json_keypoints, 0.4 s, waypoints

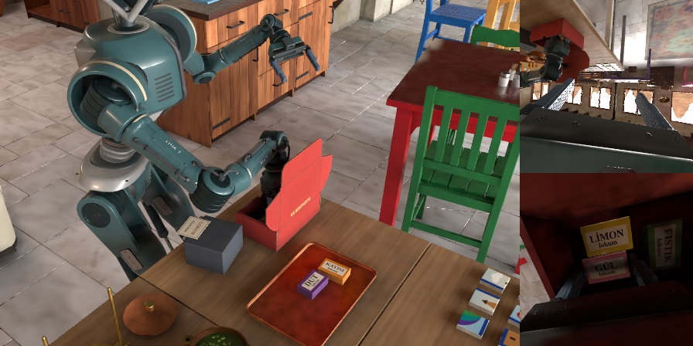R 436 -34 19, 15 -7 -99, -44 -90 0, 76. L 442 323 285, 55 -69 -47, 82 56 13, 110. Base. Camera 564 -1231 942, -13 82 -56, 99 16 0
{"right": {"points": [418.0, -25.0, 137.6, 457.5, 9.3, 19.4, 415.1, -77.0, 19.3]}, "left": {"points": [376.5, 405.8, 341.6, 495.3, 358.9, 293.5, 388.8, 286.4, 276.7]}, "base": [0.0, 0.0, 0.000]}

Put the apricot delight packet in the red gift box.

{"right": {"points": [411.6, -28.0, 166.6, 454.2, 4.5, 49.0, 409.2, -80.5, 48.5]}}
